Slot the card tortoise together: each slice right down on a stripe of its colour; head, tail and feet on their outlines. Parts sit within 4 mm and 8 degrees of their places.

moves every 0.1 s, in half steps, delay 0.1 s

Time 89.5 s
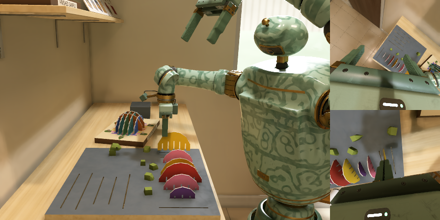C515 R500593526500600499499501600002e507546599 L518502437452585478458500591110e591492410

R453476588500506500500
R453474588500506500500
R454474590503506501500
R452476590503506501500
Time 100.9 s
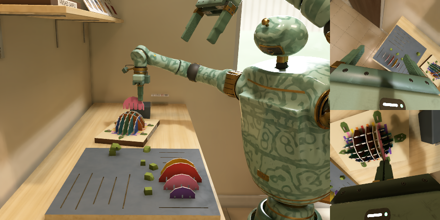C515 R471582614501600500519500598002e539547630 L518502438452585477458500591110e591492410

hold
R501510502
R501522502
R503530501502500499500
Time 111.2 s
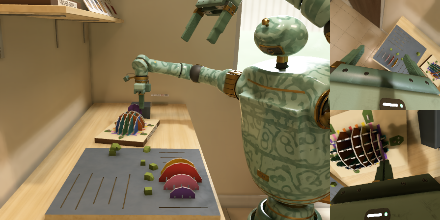C515 R472594619501600501520499598002e543549632 L518502438452585477458500591110e591492410

R502536499500500500500
R501532502
R501526502
R502516499
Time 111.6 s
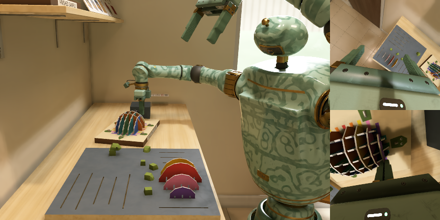C515 R472601619501600500519500598002e543549632 L518502438452585477458500591110e591492410

R502504499
hold
hold
hold
R500498500500500500510
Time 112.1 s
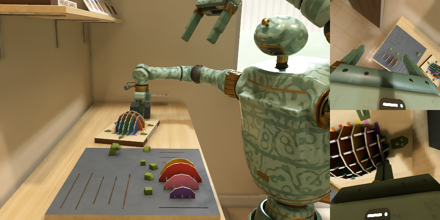C515 R472604619501600500520500598002e544550632 L518502438452585477458500591110e591492410

R500498500500500500507
hold
hold
hold
hold
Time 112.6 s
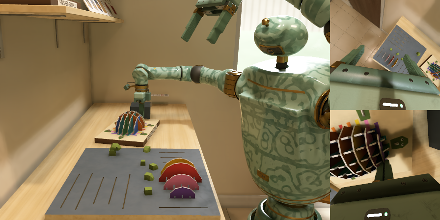C515 R472604619501600500520500598002e544550632 L518502438452585477458500591110e591492410

hold
hold
R502496499
R502480499
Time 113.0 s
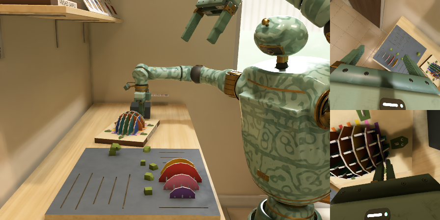C515 R472604619501600500520500598008e544550632 L518502438452585477458500591110e591492410

R502464495
R513454469
R524452441500498500500
R531468416500496500500e501504502
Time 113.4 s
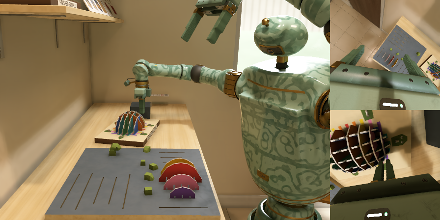C515 R473597616501600500519500598008e544549632 L518502438452585477458500591110e591492410

R535488400500496500500e496504500
R537498394499496498500e490500497
R541500393499494498500e482496492
R541502393497494499500e474496489
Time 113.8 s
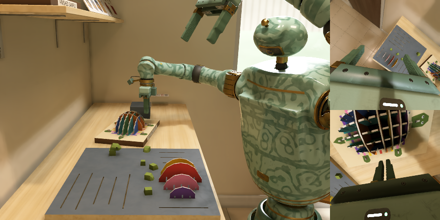C515 R480593596501600501517499599008e543549632 L518502438452585477458500591110e591492410

R539502394497494499500
R539502394
R539502394500496500500
R539502394500494500500e443488465
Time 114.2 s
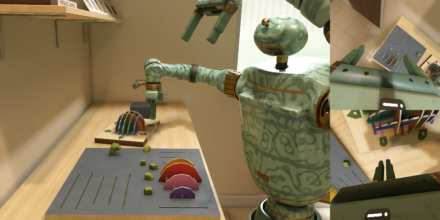C515 R489593574501600500513500599008e536548628 L518502438452585477458500591110e591492410

R539502394497494499500e439482455
R539500394497496499500
R539500394497496499500
R539502394497494499500
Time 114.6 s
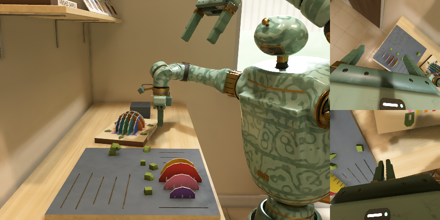C515 R497594551500600501509499600008e523545619 L518502438452585477458500591110e591492410

R540502391498494501500
R540502391500496500500
R539500394499496498500
R539502394497494499500e451494393
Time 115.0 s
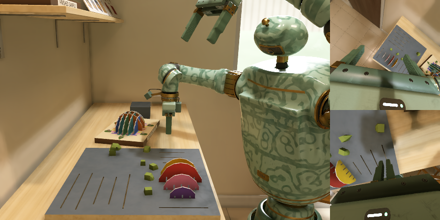C515 R506594528500600501506499600008e508544601 L518502438452585477458500591110e591492410

R539502394498494501500
R539500394498496501500
R539502394497496499500
R538502396497496499500
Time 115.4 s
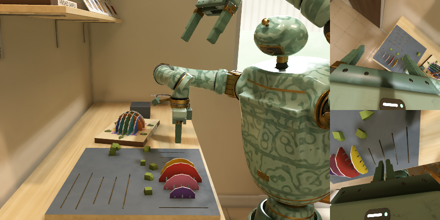C515 R514594505500600500502500600008e498543576 L518502438452585477458500591110e591492410

R535502404500496500500
R527504427
R519508451498498501500
R510506477
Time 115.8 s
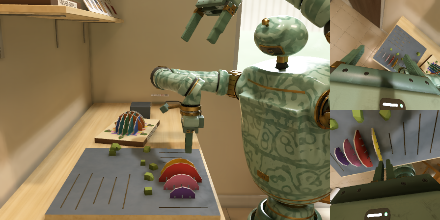C515 R521595485500600501499499600008e497543554 L518502437452585477458500591110e591492410

hold
hold
hold
R502512499499500498508
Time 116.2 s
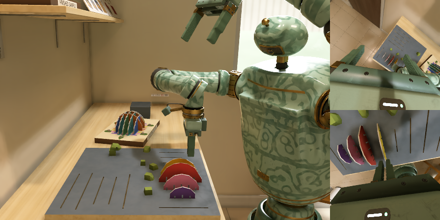C515 R522596483500600500499500600008e497543551 L518502438452585477458500591110e591492410

R502526499
R500532500500500500500
R501530502
R503518501
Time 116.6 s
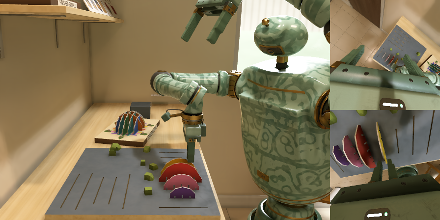C515 R522602482501600500499500600016e497547551 L518502437452585478458500591110e591492410

hold
hold
hold
R500498500500500500484
hold
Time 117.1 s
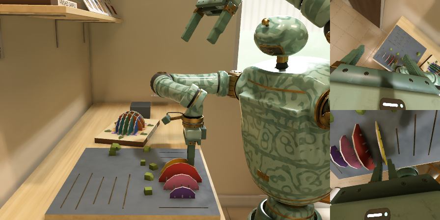C515 R523603482501600500498500600016e497548551 L518502437452585477458500591110e591492410

hold
hold
R500490500
R500472500
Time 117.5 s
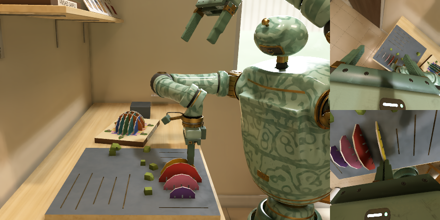C515 R523603482501600500498500600002e497548551 L518502438452585477458500591110e591492410

R494454513
R483440537
R470444564500504500500
R458462584500506500500
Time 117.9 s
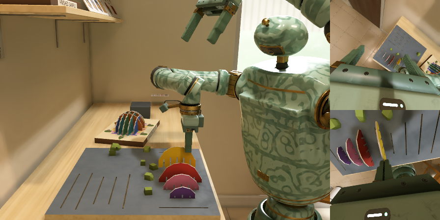C515 R520592487500600499499501600002e497542556 L518502437452585478458500591110e591492410

R452476595500506500500
R449482598502506499500
R449486598502506499500
R449486598502506499500
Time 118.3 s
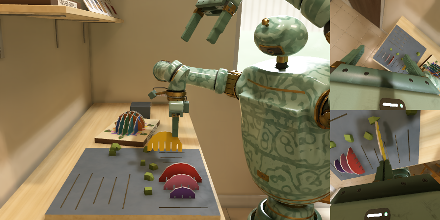C515 R509587508501600499503501600002e499539578 L518502438452585478458500591110e591492410

R449486598503506501500
R449486598503506501500
R449486598500506500500
R449484598500506500500
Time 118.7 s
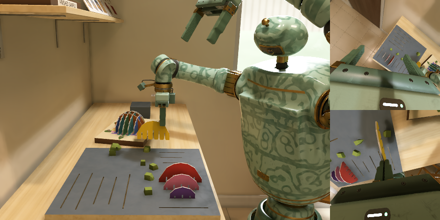C515 R497584529501600499508501600002e507538599 L518502437452585478458500591110e591492410

R450486600503506501500
R447486599503506501500
R447486599502506499500
R449486598502506499500
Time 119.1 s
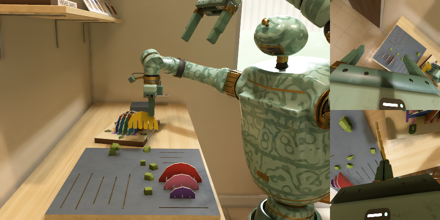C515 R486581550501600499512501599002e517540613 L518502438452585478458500591110e591492410

R449486598503506501500
R447486599503506501500
R448486596
R450488591502506499500
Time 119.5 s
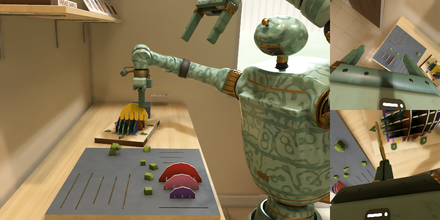C515 R474578571502600499516500599002e524541620 L518502438452585478458500591110e591492410

R458492577
R469498558
R482500535501502502500
R493500516
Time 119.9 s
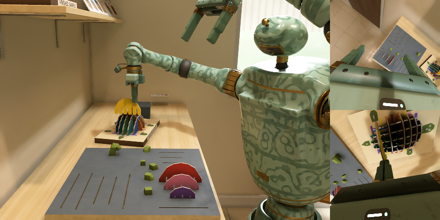C515 R466577586502600500519500598002e526542621 L518502438452585478458500591110e591492410

hold
hold
R500506500503498503500
R500512500504498505500
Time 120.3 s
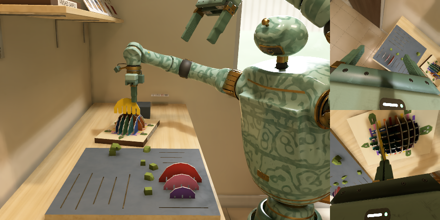C515 R466577587501600500519500598002e526542622 L518502438452585477458500591110e591492410

R501522502
R503530501501500502500
R503534501
R501534502
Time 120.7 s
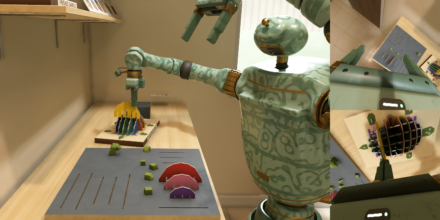C515 R466583587499600502519499598002e527543623 L518502438452585477458500591110e591492410

R500534500
R500534500
R503534501
R503534501
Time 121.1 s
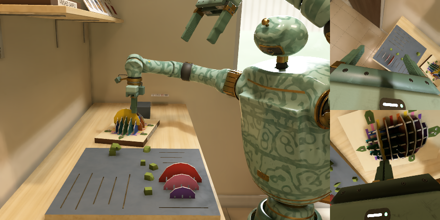C515 R466590587499600502518499598002e528545623 L518502438452585477458500591110e591492410

R501530502
R501524502
R502514499
hold
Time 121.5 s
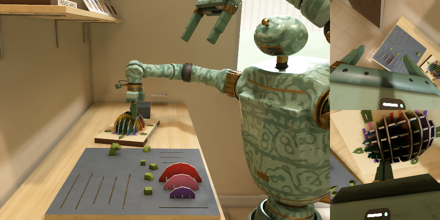C515 R466597587499600501519499598002e529547624 L518502438452585477458500591110e591492410

hold
hold
R501498502500500500510
R501498502500500500507
hold
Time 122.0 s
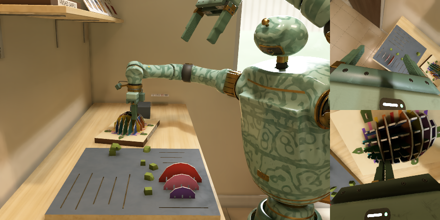C515 R466597587499600501518499598012e529547624 L518502438452585477458500591110e591492410

hold
R502490499
R501472497
R510464481
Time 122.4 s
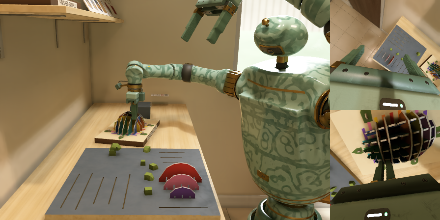C515 R466596587499600501519499598008e529547624 L518502438452585477458500591110e591492410

R526470451500498500500
R537482425500496500500e486488491
R544494411500496500500e479484485
R548502405500496500500
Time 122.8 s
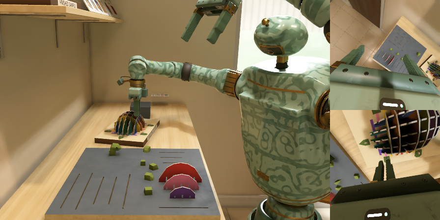C515 R470590578499600501517499599008e528545623 L518502438452585477458500591110e591492410

R547504403499496498500
R547504403499494498500
R547502403497494499500
R549504403497494499500
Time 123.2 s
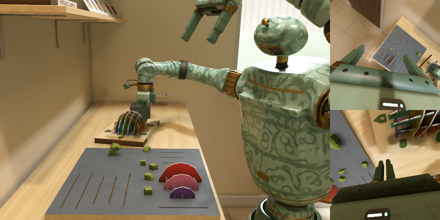C515 R481591557499600502514498599008e521542617 L518502438452585477458500591110e591492410

R549504403
R547504403499496498500
R547504402499494498500e453488431
R547504402498494501500
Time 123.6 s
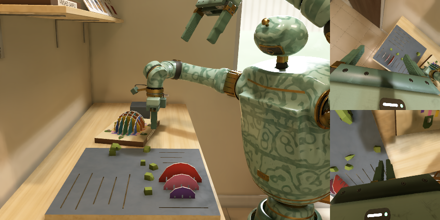C515 R491592536499600502510498599008e511541606 L518502438452585477458500591110e591492410

R547502402498494501500
R549504403497494499500
R549504401499496498500
R547504402499496498500
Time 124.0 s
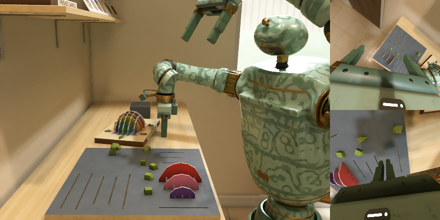C515 R502593515499600501506499600008e502539587 L518502438452585477458500591110e591492410

R547504403497494499500
R547504403497494499500
R547504402497494499500
R546502404
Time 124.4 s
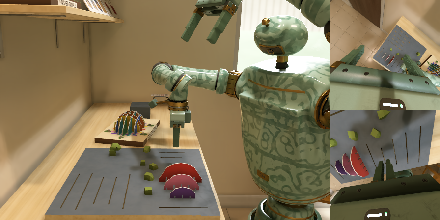C515 R512594494500600501502499600008e497540565 L518502438452585477458500591110e591492410

R544502411498496501500
R537504425498496501500
R525508445
R515508468
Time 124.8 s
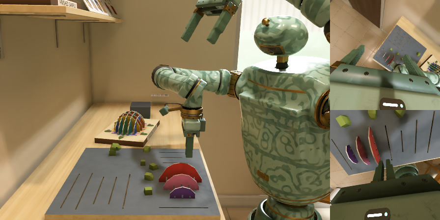C515 R521595475500600501498499600008e499540544 L518502437452585477458500591110e591492410

R507504486
hold
hold
hold
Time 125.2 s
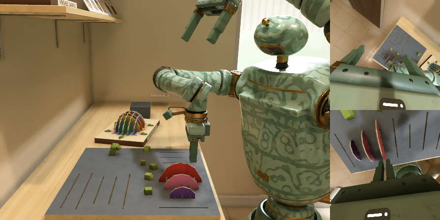C515 R523596471500600501498499600008e500541540 L518502438452585477458500591110e591492410

R498510501499498498508
R497520499
R497524499
R500522500
